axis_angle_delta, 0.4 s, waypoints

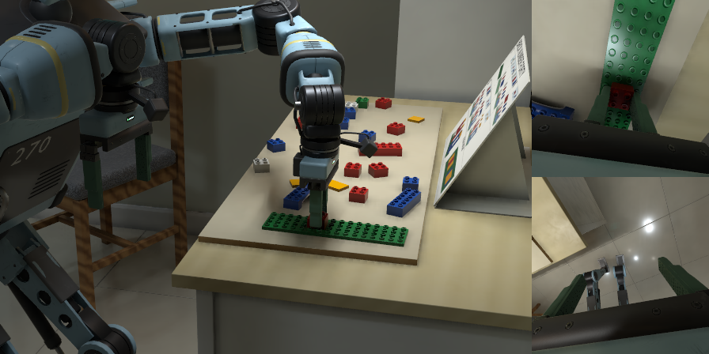R 391 -180 972, 0 0 -100, 0 -100 0, 110. L 561 173 818, 0 1 -100, 18 -98 -1, 30. Base. Camera 1089 -1127 1436, -41 84 -36, 90 44 0

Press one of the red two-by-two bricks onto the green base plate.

right position: 0.1 0.0 0.0; rotation: -0.15 0.99 0.00 0.1
left position: 0.0 0.0 0.0; rotation: 0.54 0.81 0.22 0.1; gripper: 4.6
base: 0.0 0.0 0.0
